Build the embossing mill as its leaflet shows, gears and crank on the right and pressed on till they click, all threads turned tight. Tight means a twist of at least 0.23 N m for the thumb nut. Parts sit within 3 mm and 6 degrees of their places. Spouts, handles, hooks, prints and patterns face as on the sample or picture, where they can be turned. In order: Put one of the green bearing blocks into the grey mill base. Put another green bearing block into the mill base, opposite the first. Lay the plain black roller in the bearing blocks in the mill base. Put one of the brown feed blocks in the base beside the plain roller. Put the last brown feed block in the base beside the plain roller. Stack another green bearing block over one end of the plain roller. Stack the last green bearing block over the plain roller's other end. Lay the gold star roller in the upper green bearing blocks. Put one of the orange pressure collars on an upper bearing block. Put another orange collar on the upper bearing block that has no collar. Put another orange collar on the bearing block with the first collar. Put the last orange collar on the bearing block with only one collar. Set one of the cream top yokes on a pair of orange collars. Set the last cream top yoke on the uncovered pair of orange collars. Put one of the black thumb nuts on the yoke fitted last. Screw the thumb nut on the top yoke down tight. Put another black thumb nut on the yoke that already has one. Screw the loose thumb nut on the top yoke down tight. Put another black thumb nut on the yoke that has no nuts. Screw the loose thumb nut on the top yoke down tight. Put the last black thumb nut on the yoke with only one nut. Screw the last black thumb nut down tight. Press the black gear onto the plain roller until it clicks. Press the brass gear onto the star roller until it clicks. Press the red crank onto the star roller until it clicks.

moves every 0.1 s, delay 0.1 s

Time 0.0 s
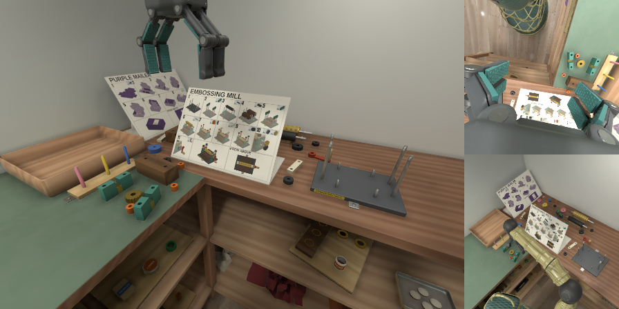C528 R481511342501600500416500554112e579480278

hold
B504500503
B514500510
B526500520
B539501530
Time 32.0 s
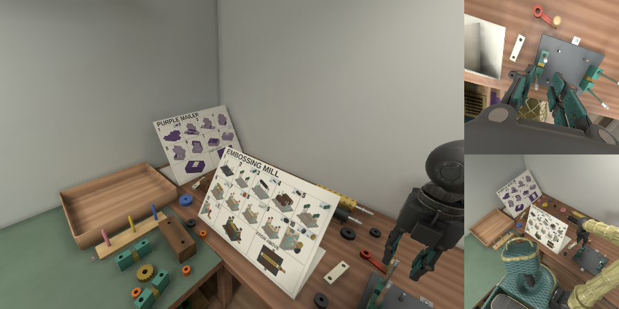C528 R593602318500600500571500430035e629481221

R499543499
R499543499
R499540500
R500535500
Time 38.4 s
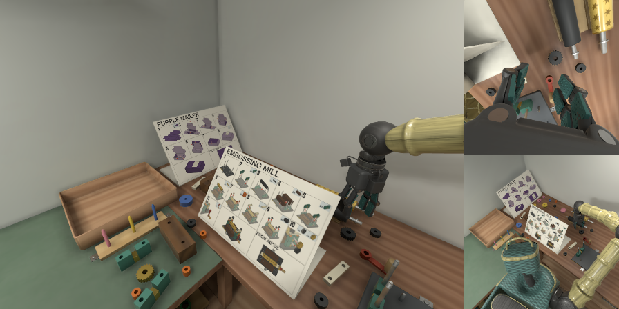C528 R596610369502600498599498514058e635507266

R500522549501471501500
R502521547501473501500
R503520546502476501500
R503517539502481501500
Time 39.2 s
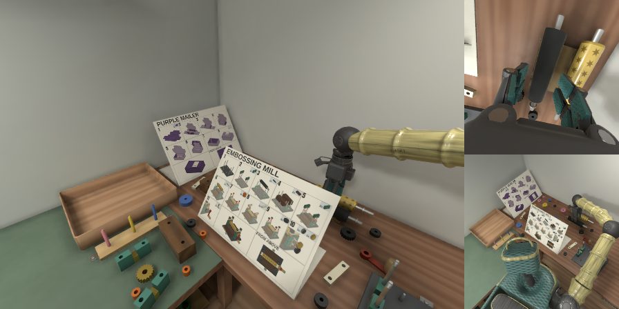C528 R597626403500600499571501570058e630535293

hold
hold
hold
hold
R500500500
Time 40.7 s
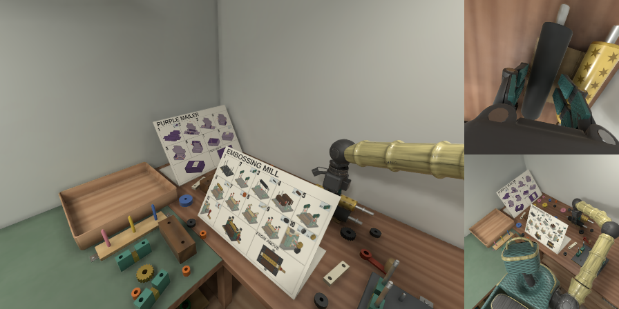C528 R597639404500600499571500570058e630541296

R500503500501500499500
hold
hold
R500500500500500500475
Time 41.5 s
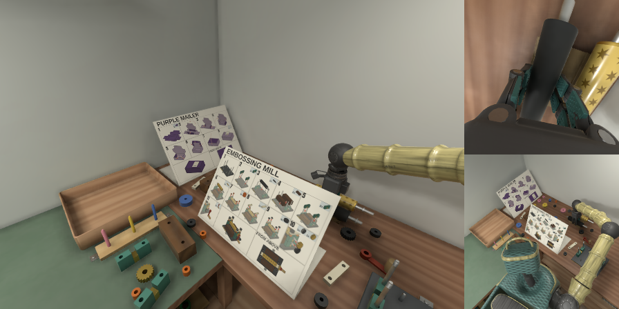C528 R597641404501600500571499571044e630541296

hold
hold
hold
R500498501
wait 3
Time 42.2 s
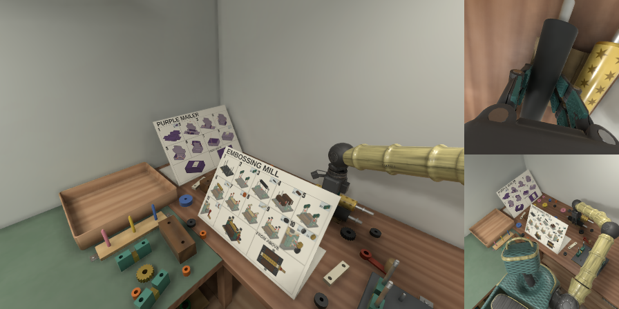C528 R597641404501600500571499570044e630541296

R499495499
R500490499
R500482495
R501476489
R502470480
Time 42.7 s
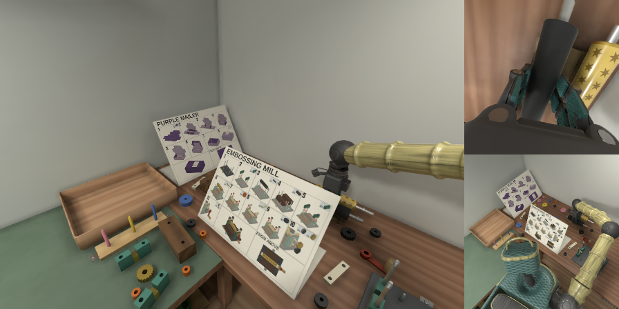C528 R597637403501600500571499570044e630539294

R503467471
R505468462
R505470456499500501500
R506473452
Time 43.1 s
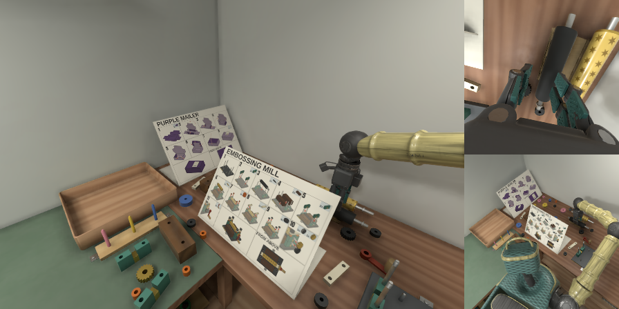C528 R599624391501600501571498570044e636528283

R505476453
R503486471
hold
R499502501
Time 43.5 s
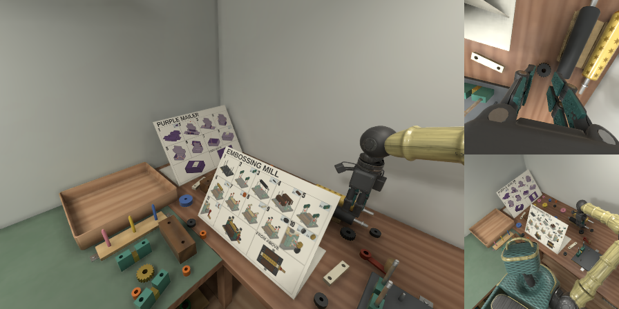C528 R601614374500600501571499570033e643520268

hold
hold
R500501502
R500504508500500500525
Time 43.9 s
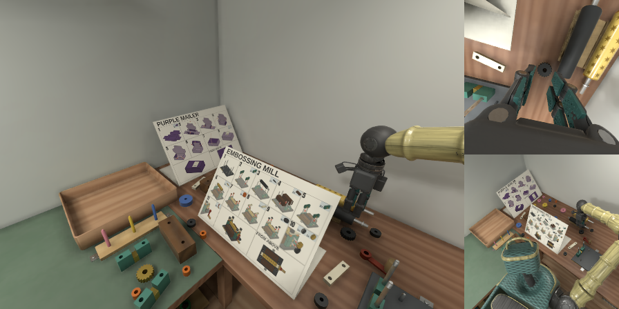C528 R601614374500600500571500570033e643520268

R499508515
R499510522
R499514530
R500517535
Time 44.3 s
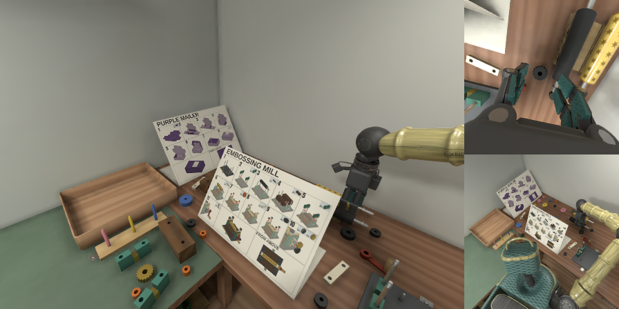C528 R601617380500600500571500570058e641523273

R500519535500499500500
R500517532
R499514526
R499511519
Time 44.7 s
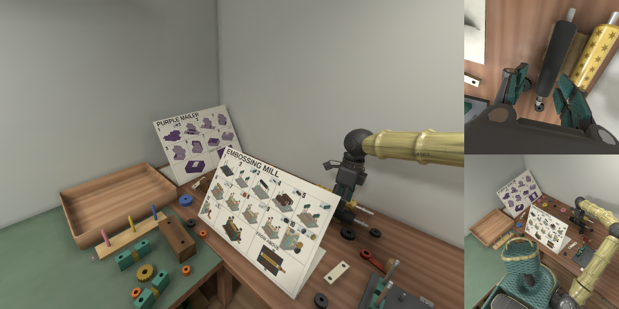C528 R601625394500600499570501571058e636531285

R500507512
R501503506
R500501502
R499501500
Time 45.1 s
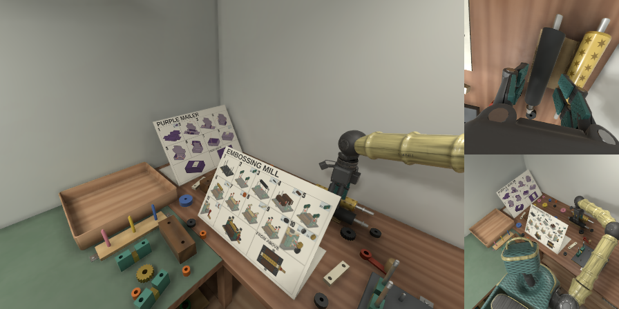C528 R601628400500600500570500571058e633535290

hold
hold
hold
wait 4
R499507500
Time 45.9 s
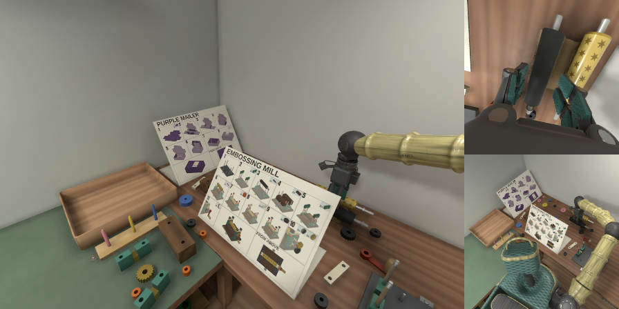C528 R601628400500600500570500571058e633535290

R499515500
R499524500500501500500
R500526500
R499522500
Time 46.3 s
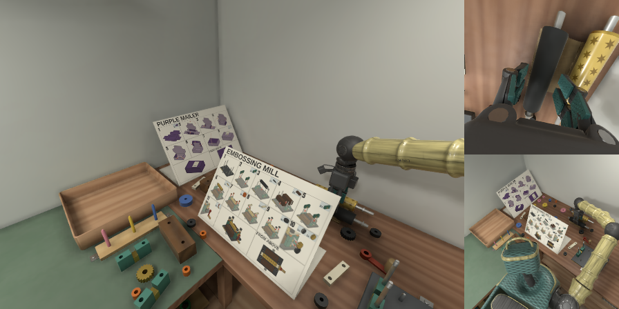C528 R601634400500600500571500571058e633538291

R499514500
R500506499
R500501500
hold
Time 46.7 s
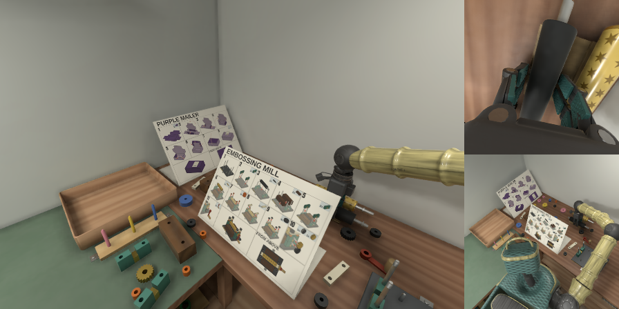C528 R601641400500600500571500571058e634541293

R500500500500500500475
hold
hold
R500499500
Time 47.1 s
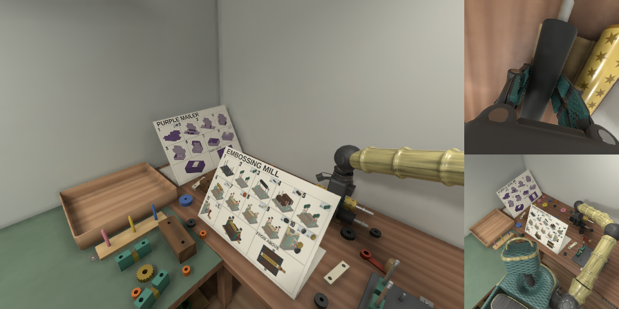C528 R601641400500600500571500571044e634542293

hold
hold
R500495500
R500490500
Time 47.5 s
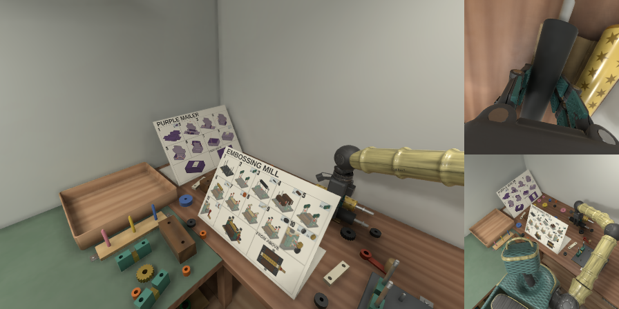C528 R601641400500600500571500571044e634542293

R500482496
R500475490
R501470481e507477481
R503468472e511473474
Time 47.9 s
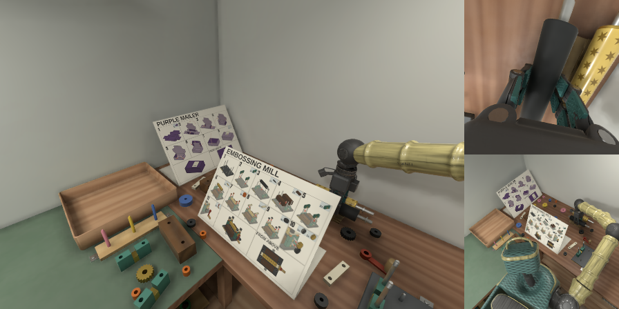C528 R601633397500600500571500571044e635538290

R504467463e515472467
R504468457
R504471453
R505474452
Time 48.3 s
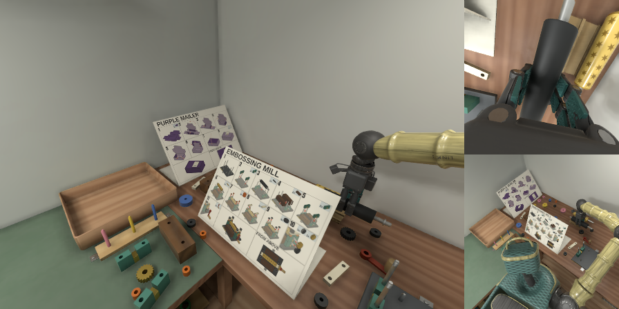C528 R603620381500600501571499571044e641526276

R505476451
R505478449
R504480448
R504481448
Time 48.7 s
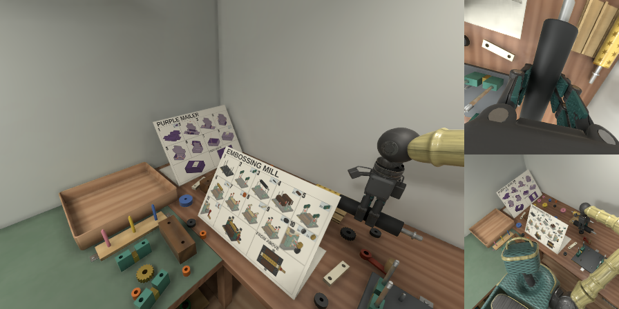C528 R605609357500600501571499571044e650516252

R505483448
R505484448
R504485447
R504486446
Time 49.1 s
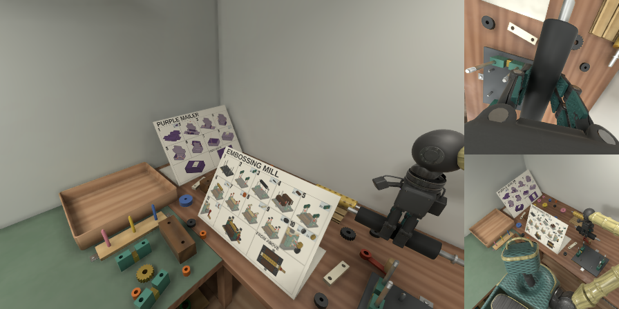C528 R607603338500600501571499571044e655513236

R504489446
R504491447
R504496450499499500500
R503503454
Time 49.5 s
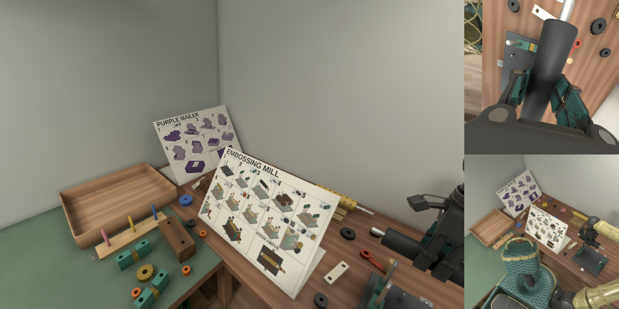C528 R608599315500600501571499571044e660513213

R502515464
R502527474
R501538485
R500542493
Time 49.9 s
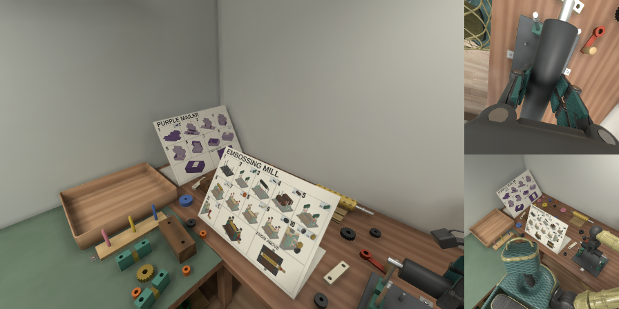C528 R609610301500600500570500571044e665520199

R500537498
R500529499
R499518500
R499510500
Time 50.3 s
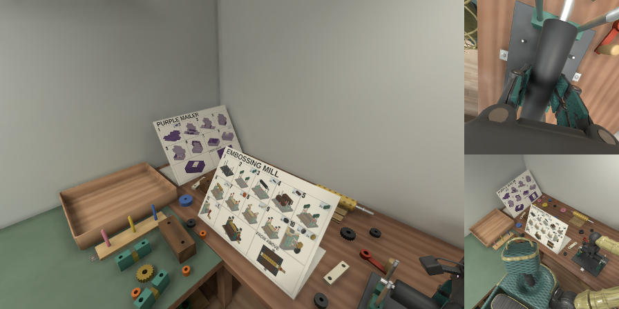C528 R610623300500600500570500571044e666524202

hold
R500500500
hold
hold
hold
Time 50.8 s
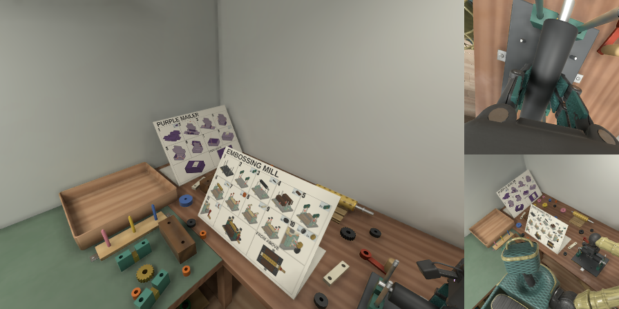C528 R610624300500600500570500571044e667525203

hold
R499499500
R498499500
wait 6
R500500501500501500500
R501501501500502500500
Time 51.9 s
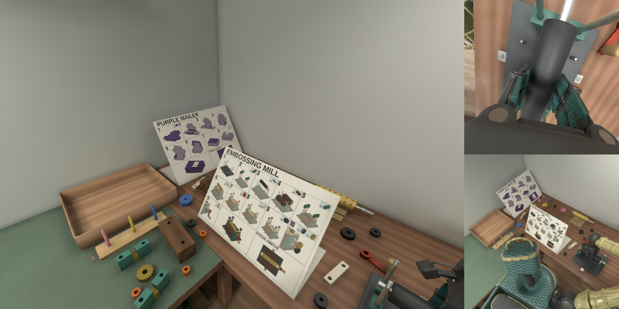C528 R609625300500600500571500571044e667524203

R501503501
R500504500
R499505500
R499505500
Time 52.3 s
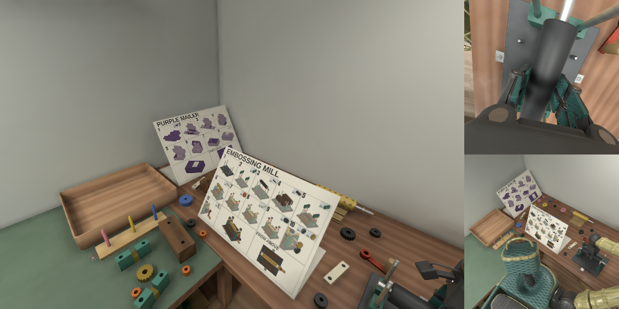C528 R610626300500600500571500570044e667525204

R499505500
R500504500
R500504500
R500505500
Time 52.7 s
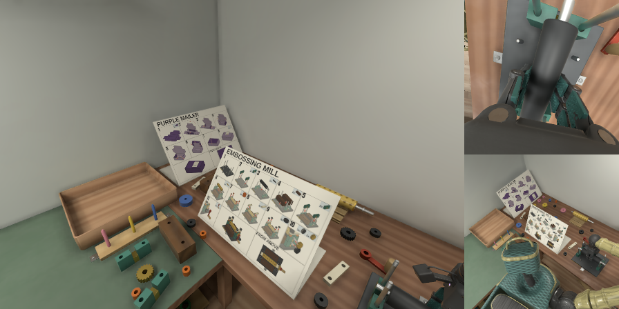C528 R610629300500600500571500570044e667526205

R499505500
R499504500
R499504500
R499505500
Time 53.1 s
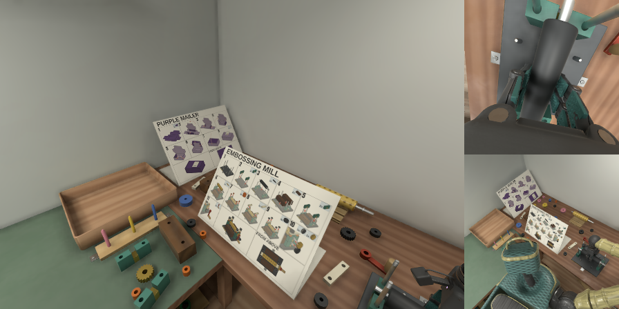C528 R610631300500600500571500570044e668526206

R500505500
R500505500
R500505500
R499504500
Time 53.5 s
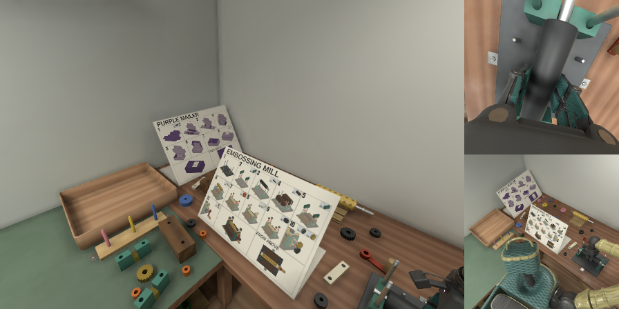C528 R610634300500600500571500570044e668527207

R499504500
R499504500
R500505500
R500503500
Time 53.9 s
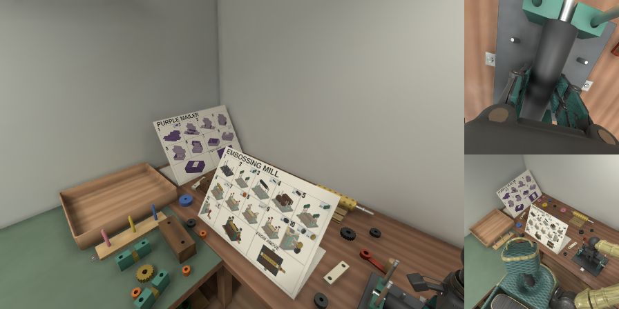C528 R610636300500600500571500570044e668528208

hold
R499500500
hold
R500500500500500500513
R500501500
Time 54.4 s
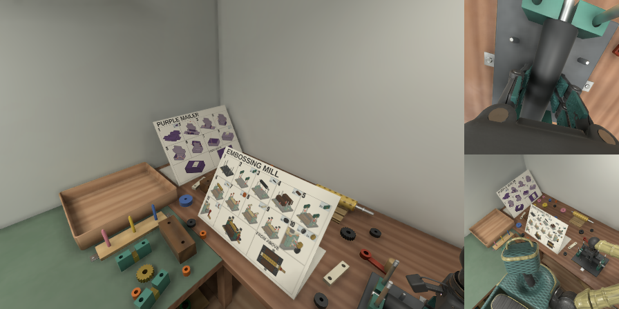C528 R610637300500600500571500570047e668528208

hold
hold
hold
R499497500
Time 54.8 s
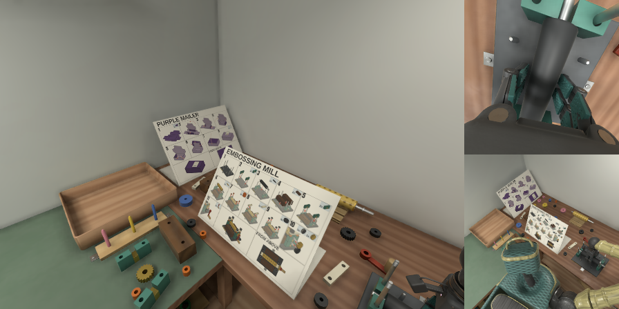C528 R610637300500600500571500570057e668528208

R499493500
R499486500
R500479500
R501474501499501500500
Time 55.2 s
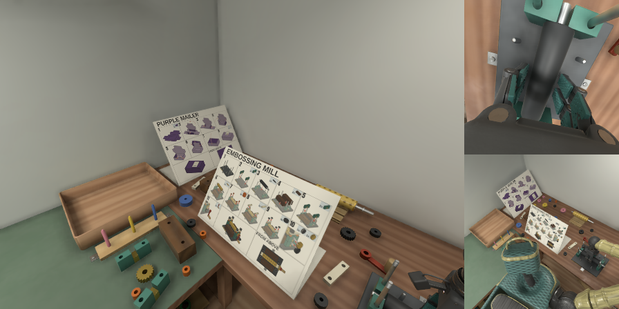C528 R610632300500600500571500570057e668526206

R503472502499502500524
R508470503500506500500
R514468504500512500500e497494484
R520464505500519500500e496493483
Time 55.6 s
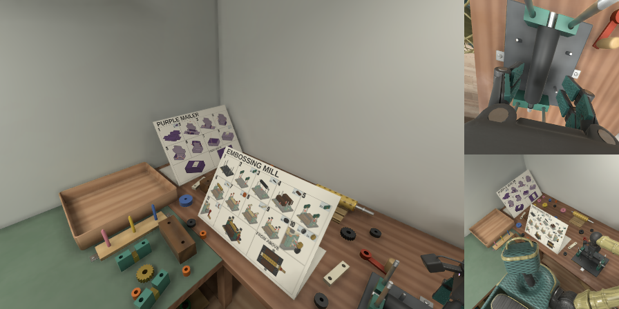C528 R612621301500600500576500565082e666523202

R524460507500524500500e493489484
R526457508500528499500e492486485
R527456508499529499500
R527457508499529500500
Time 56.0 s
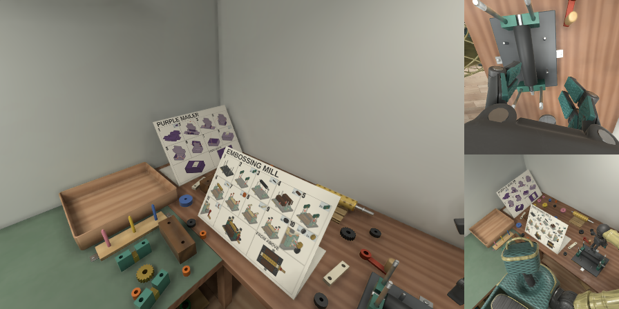C528 R623603304500600500594500533081e664519195

R527457508500529500500
R528457508500529499500
R527457508500528499500
R526459508500527499500
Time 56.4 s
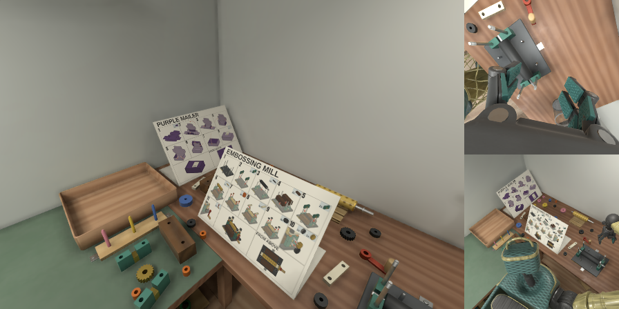C528 R637582308500600500599500484081e658511190

R525461508500525500500
R522467507500519500500
R517474505499513499500
R511482503499507499500
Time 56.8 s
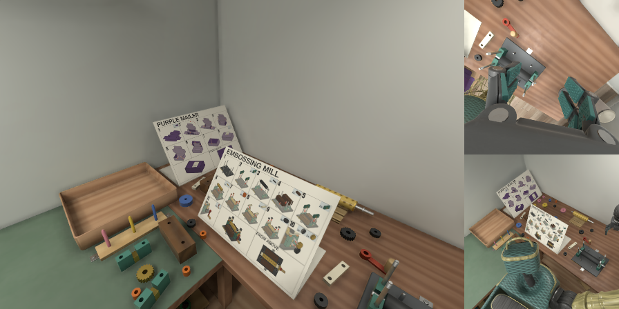C528 R645569310500600500591501458081e655506190

R506489503500503499500
R503495502
R501498500
R500499500500500500500
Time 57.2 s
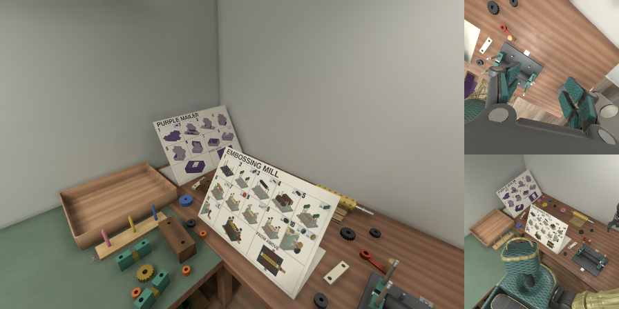C528 R648565311500600500589500454081e654504191

R499500500
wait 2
B500500501
B500500505
B500500512
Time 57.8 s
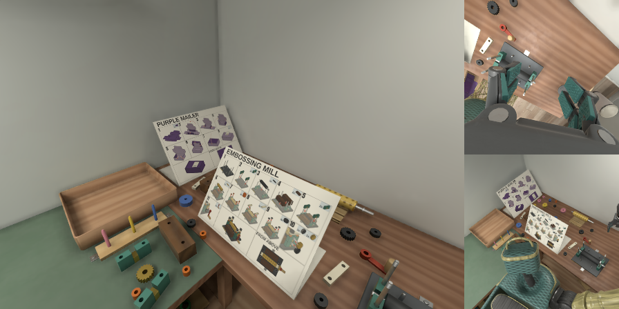C528 R648565311500600500588500453081e654504191

B500500521
B500500529
R498500502 B500500536
B501500544
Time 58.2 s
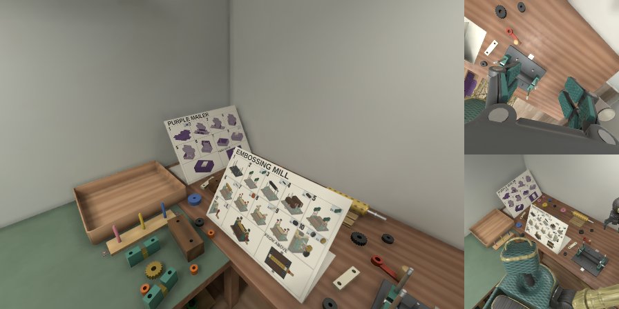C528 R648565311500600500589500453081e654504194

B501500551
B500500557
R499499501 B500500563
B501500568
